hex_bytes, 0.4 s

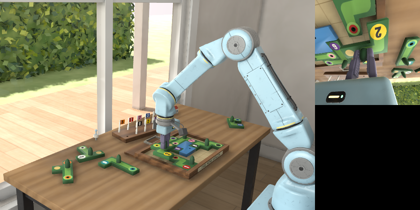R 50 552 1197, 0 100 0, -56 0 -83, 16. Base. Camera 1407, 2 31 95, 100 -5 0

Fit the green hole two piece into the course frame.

81573988E8027FD866FFF800800800
